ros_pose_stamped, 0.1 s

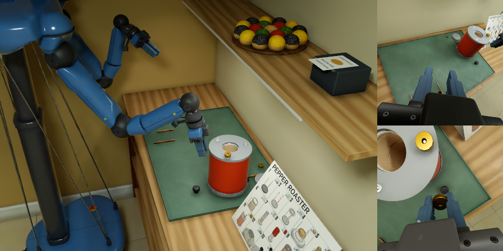R 567 -502 233, 22 -11 -97, -48 -88 -1, 25. L 501 53 434, 61 -58 -54, -62 -78 13, 28. Base. Camera 157 -1654 1156, 24 80 -55, 96 -28 1
right_pose: {position: {x: 0.5666, y: -0.5018, z: 0.2326}, orientation: {x: 0.961, y: -0.248, z: 0.123, w: 0.026}}
right_gripper: {position: 0.0248}
left_pose: {position: {x: 0.5014, y: 0.0527, z: 0.4338}, orientation: {x: 0.840, y: -0.260, z: 0.428, w: 0.211}}
left_gripper: {position: 0.0282}
base: {forward: 0.0000, left: 0.0000, turn_left: 0.000}

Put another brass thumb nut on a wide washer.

right_pose: {position: {x: 0.6060, y: -0.4745, z: 0.2524}, orientation: {x: 0.977, y: -0.176, z: 0.122, w: 0.023}}
right_gripper: {position: 0.0143}
left_pose: {position: {x: 0.5018, y: 0.0529, z: 0.4337}, orientation: {x: 0.840, y: -0.260, z: 0.428, w: 0.212}}
